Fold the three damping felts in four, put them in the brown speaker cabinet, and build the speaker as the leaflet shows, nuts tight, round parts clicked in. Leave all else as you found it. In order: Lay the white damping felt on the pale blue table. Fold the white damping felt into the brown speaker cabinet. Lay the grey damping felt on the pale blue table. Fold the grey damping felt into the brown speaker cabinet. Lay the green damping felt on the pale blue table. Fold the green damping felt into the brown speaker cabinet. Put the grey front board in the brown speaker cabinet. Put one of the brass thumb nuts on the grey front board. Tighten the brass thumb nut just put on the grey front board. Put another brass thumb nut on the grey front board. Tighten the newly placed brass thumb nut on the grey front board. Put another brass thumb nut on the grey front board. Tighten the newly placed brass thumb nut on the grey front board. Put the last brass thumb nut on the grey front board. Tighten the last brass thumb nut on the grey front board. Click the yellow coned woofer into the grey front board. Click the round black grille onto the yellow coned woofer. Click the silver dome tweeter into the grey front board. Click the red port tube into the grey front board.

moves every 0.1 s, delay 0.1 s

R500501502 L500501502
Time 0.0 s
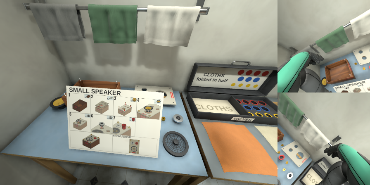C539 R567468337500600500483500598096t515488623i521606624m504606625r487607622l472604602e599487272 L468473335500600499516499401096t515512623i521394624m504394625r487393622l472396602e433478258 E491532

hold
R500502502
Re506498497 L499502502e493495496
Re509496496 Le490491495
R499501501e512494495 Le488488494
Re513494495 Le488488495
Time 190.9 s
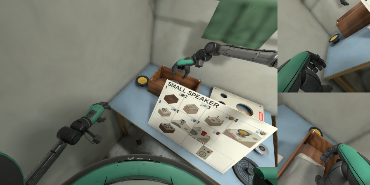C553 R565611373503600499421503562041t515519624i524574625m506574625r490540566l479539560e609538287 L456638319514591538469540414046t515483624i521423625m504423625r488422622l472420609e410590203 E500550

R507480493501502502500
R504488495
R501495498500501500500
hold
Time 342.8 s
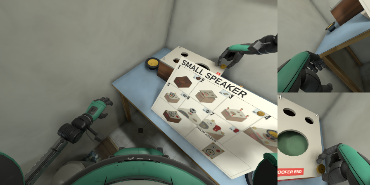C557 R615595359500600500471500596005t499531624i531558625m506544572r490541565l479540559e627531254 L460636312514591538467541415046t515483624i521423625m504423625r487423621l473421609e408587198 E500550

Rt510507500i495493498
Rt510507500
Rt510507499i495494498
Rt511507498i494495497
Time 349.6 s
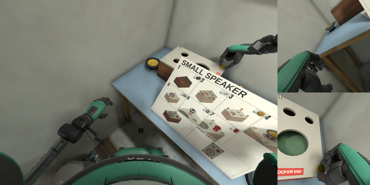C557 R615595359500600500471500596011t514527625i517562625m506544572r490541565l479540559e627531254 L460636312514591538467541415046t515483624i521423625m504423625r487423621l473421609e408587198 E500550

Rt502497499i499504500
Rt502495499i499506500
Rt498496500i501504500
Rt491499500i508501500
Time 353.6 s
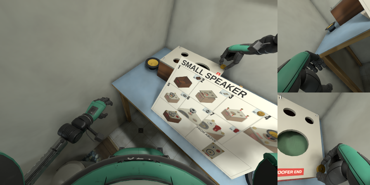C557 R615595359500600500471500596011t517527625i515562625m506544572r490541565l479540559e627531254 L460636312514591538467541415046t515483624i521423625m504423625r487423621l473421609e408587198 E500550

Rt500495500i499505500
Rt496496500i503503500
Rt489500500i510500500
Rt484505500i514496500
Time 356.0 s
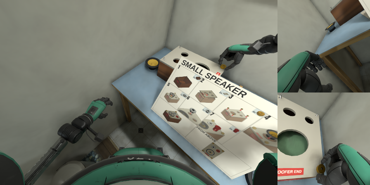C557 R615595359500600500471500596018t512523624i520567625m506544572r490541565l479540559e627531254 L460636312514591538467541415046t515483624i521423625m504423625r487423621l473421609e408587198 E500550

Rt490508500i510492500
Rt498509500i501491499
Rt506511499i494489497
Rt509511499i493489497
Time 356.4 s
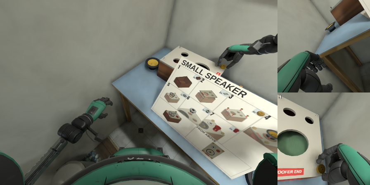C557 R615595359500600500471500596004t500532625i530557625m506544572r490541565l479540559e627531254 L460636312514591538467541415046t515483624i521423625m504423625r487423621l473421609e408587198 E500550

Rt510507499i495493498
R498500499i496494498
Rt510506499i495495497
Rt511507499i494495497
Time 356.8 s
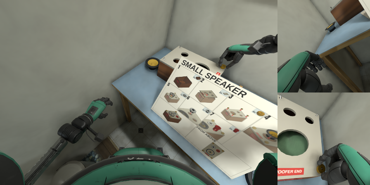C557 R615595359500600500471500596003t502532624i527556625m506544572r490541565l479540559e627531254 L460636312514591538467541415046t515483624i521423625m504423625r487423621l473421609e408587198 E500550

Rt512507498i493495497
Rt513508497i494494497
Rt513509497i494493497
Rt511510497
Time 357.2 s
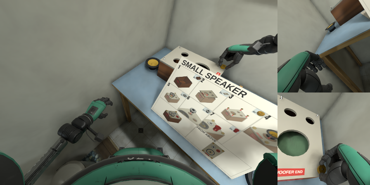C557 R614595359500600500471500596009t509528624i521559625m506544572r490541565l479540559e627531254 L460636312514591538467541415046t515483624i521423625m504423625r487423621l473421609e408587198 E500550

Rt510511497
Rt505498500i497504500
Rt505495500i497507500
Rt503495500
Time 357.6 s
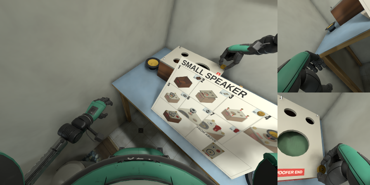C557 R614595359500600500471500596013t515526624i516563625m506544572r490541565l479540559e627531254 L460636312514591538467541415046t515483624i521423625m504423625r487423621l473421609e408587198 E500550

Rt496497500i504503500
Rt488501500i511499500
Rt484506500i515495500
Rt486508500i512493500
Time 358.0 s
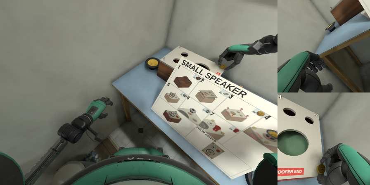C557 R615595359500600500471500596017t508523624i523566625m506544572r490541565l479540559e627531254 L460636312514591538467541415046t515483624i521423625m504423625r487423621l473421609e408587198 E500550

Rt495509500i505492500
Rt504510500i497490499
Rt509512499i493488497
Rt510507500
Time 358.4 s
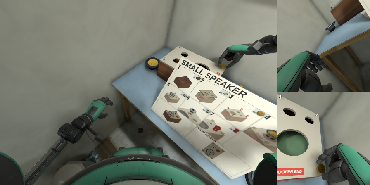C557 R615595359500600500471500596002t501533624i529556625m506544572r490541565l479540559e627531254 L460636312514591538467541415046t515483624i521423625m504423625r487423621l473421609e408587198 E500550

Ri496494498
Rt510506499i495494497
Rt511506498i494495497
Rt512506498i494495497
Rt514506498i494494497
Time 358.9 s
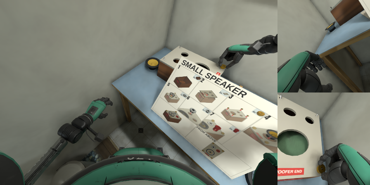C557 R615595359500600500471500596004t502532624i525557625m506544572r490541565l479540559e627531254 L460636312514591538467541415046t515483624i521423625m504423625r487423621l473421609e408587198 E500550

Rt515507498i494494497
Rt516508498i494493497
Rt516509498
Rt513509499i499492498
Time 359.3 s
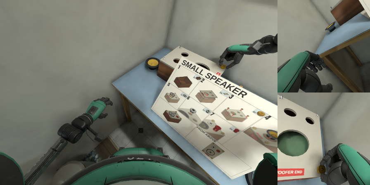C557 R614595359500600500470500595009t505529623i517560625m506544572r490541565l479540559e627531254 L460636312514591538467541415046t515483624i521423625m504423625r487423621l473421609e408587198 E500550

Rt512504500i499498499
Rt512496501i499505500
Rt511494501i498507500
hold
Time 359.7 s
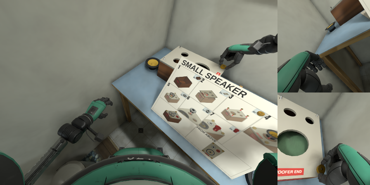C557 R615595359500600500470500596014t514526624i516564625m506544572r490541565l479540559e627531254 L460636312514591538467541415046t515483624i521423625m504423625r487423621l473421609e408587198 E500550

Rt501497500
Rt499499500i500501500
hold
Rt500501500
Rt499502500i500502500m500499501r500499501
Rl500499501
Rt499499500i500504500m500500501
Rm500500501
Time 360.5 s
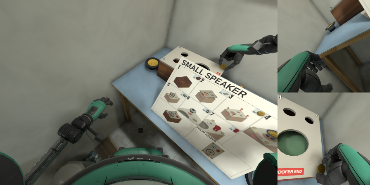C557 R615595359500600500471500596018t515524624i515569625m506544573r490540566l479539559e627531254 L460636312514591538467541415046t515483624i521423625m504423625r487423621l473421609e408587198 E500550

R498501499
hold
hold
R499501498
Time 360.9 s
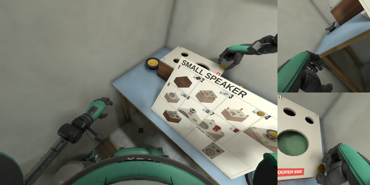C557 R614595359500600500471500596021t515522624i515572625m506544574r490540566l479539560e627531254 L460636312514591538467541415046t515483624i521423625m504423625r487423621l473421609e408587198 E500550

hold
hold
R498501499
hold
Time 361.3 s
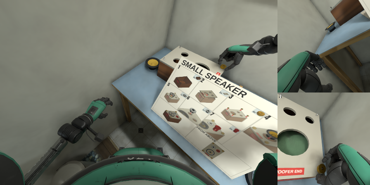C557 R615596359500600500471500596021t515522624i515572625m506544574r490540566l479539560e627532254 L460636312514591538467541415046t515483624i521423625m504423625r487423621l473421609e408587198 E500550

hold
hold
R499501498
hold
hold
